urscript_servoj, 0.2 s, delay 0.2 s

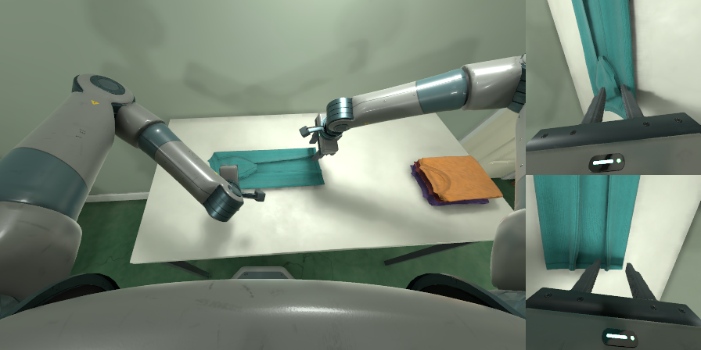R joints 95 38 -122 113 -120 58 -6, 615 -201 45, 33 2 -94, 94 6 33, 60. L joints 82 18 -128 137 20 -101 44, 495 99 42, 71 4 -71, -71 -4 -71, 36. Torso joints 723. Base. Head 0 57. Camera 125 -1 635, 54 0 -84, 0 -100 0
servoj([1.6645, 0.6664, -2.1333, 1.9789, -2.0956, 1.0128, -0.1101]) # right
rq_move(135) # right
servoj([1.4303, 0.3158, -2.2368, 2.3856, 0.3558, -1.7698, 0.7695]) # left
rq_move(184) # left
set_torso([0.723])
set_base([0.000, 0.000, 0.0000])
set_head([0.0000, 1.0007])

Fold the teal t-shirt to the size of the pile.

servoj([1.6860, 0.6543, -2.1402, 1.9489, -1.9967, 1.0019, -0.1712]) # right
servoj([1.4307, 0.3139, -2.2347, 2.3900, 0.3588, -1.7760, 0.7710]) # left
set_torso([0.722])
